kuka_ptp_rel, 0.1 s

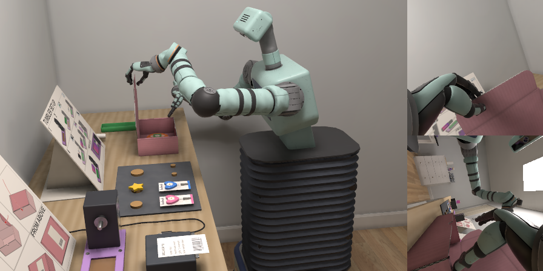R joints 29 40 2 123 120 -69 -50, 480 -127 111, 51 62 -60, -20 76 62, 81, tips 12 -10 103, 18 89 104, 3 90 105. L joints 103 48 -53 104 73 -86 108, 617 -5 272, 34 -42 -84, -92 0 -38, 13, tips 13 -26 104, 17 -54 105, 4 -51 106. Torso joints 143. Base. Camera 563 1688 690, -11 -93 -36, -99 12 -3

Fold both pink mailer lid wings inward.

R: PTP_REL {A1 -0.08, A2 -0.16, A3 -0.05, A4 -0.17, A5 0.03, A6 0.01, A7 -0.21}
L: PTP_REL {A1 -0.15, A2 -0.30, A3 -0.13, A4 -0.24, A5 -0.39, A6 0.18, A7 -0.03}
L: GRIP(5.2)
L: SET_thumb({thumb_x 0.0, thumb_y -1.1, thumb_z 0.0})
L: SET_index({index_x 0.0, index_y 1.7, index_z 0.0})
L: SET_middle({middle_x 0.0, middle_y 1.9, middle_z -0.4})
